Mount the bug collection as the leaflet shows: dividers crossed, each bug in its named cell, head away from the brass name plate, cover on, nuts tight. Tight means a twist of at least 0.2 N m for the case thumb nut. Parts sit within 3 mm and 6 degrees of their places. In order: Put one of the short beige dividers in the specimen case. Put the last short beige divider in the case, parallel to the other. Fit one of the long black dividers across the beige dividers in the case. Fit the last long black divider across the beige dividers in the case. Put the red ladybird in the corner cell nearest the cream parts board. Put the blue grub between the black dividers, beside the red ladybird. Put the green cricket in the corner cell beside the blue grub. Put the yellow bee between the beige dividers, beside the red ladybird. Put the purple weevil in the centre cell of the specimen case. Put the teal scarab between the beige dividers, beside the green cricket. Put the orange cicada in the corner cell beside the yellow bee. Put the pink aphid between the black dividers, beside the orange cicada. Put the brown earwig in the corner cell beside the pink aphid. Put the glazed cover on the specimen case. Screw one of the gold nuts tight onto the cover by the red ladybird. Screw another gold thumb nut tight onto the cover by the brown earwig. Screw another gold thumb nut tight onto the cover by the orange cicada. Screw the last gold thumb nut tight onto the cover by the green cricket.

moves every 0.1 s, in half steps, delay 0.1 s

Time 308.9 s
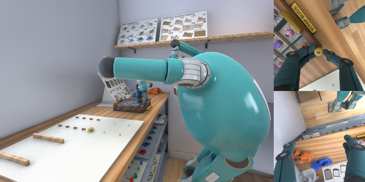C510 R580514546500600501448501414126t500425646i512574647m488574647e647485560 L507560462500600500541500409016t500517645i512484647m488484646e470500396

L498500498500606500500
L498502500500600500500
L498502500500562502500t500486494i500511495m500511496e500498502
L498500500500522502500t500489495i500510496m500509496
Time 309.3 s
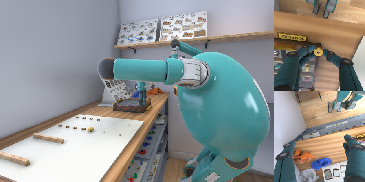C510 R580514546500600501448501414126t500425646i512574647m488574647e647484560 L506560461501600500475500403016t500516645i512483647m488483646e470501396

Lt500487494i500511496m500511496
Lt500488495i500510497m500509497
Lt500493497i500506498m500506498
L500500500500498500500t500498499i500502499m500502499
L500500500500494500500t500501500i500499500m500499500
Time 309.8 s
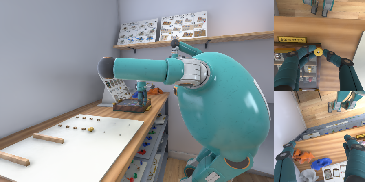C510 R580514546500600501448501414126t500425646i512574647m488574647e647484560 L506560461500600500466500406017t500517645i512483646m488483646e470500396

L500498500500486500500t500502500i500498500m500498500
L500496500498472500500t500503500i500497500m500497500
L500496500500440498500t500503500i500496500m500497500
L502498500500410498500
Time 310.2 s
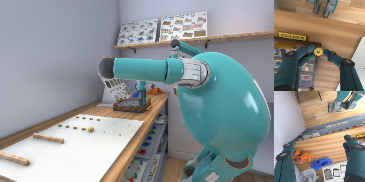C510 R580514546500600501448501414126t500425646i512574647m488574647e647485560 L506560461500600499482499402023t500520645i512480647m488480646e470500396

L502500500500398500500t500502500m500498500
L502500500500394500500t500502500e502488502
L502500500500394500500
L502500500500394500500
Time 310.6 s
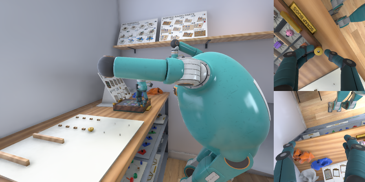C510 R580514546500600501448501414126t500425646i512574647m488574647e647484560 L506560461500600500556500417028t500523645i512478647m488478646e470499396

L502500502500394498500
L500500502500394498500e502492504
L500500502500394500500
L500500502500394500500
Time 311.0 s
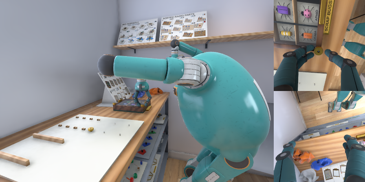C510 R580514546500600501448501414126t500425646i512574647m488574647e647485560 L507560462501600500598499482028t500523645i512478647m488478646e470498396

L500500502500394500500
L498500502500394500500e502488502
L498500502500396500500
L498500502500394500500
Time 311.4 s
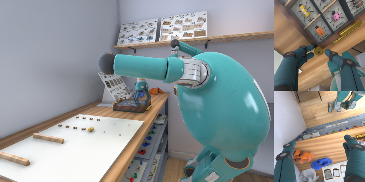C510 R580514546500600501448501415126t500425646i512574647m488574647e647484560 L507560462500600501582500558028t500523645i512478647m488478646e470496397

L498500500500394500500
L498500500500394500500e502488502
L498500500500394498500
L498500500500394498500
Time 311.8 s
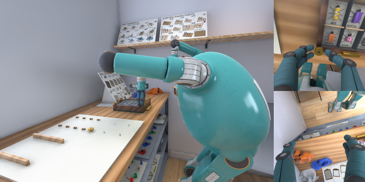C510 R580514546500600501448501414126t500425646i512574647m488574647e647484560 L506560462499600500516500599028t500523645i512478647m488478646e471494397

L498500500500394500500
L498500500500394500500
L500500500500394500500e502488502
L500500498500394500500
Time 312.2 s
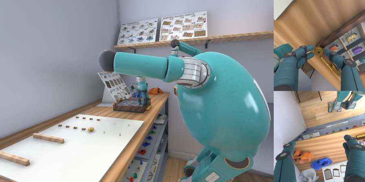C510 R580514546500600501448501414126t500425646i512574647m488574647e647484560 L506560462500600500440500580028t500523645i512478647m488478646e471494397

L500500498500394498500
L500500498500394498500
L498500498498396500500e502486500
L500498498500396500500
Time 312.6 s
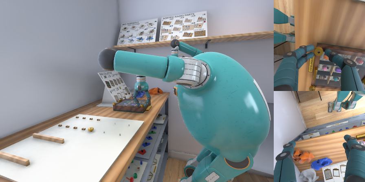C510 R580514546500600501448501415126t500425646i512574647m488574647e647485560 L506560462500600500401500513028t500523645i512478647m488478646e471492397

L500498500500394500500
L500502498500400498500
L500500500500438500500
L502500500500478500500
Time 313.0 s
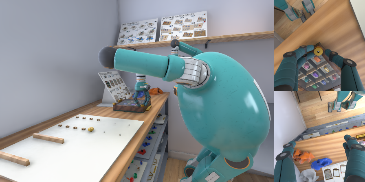C510 R580514546500600501448501414126t500425646i512574647m488574647e648484560 L506560462500600500417500443028t500523645i512478647m488478646e471490396

L502500500
hold
Lt500497500i500504500m500504500
L498502500500502500500t500496500i500505500m500505500
L498502500500504500500t500496500i500505500
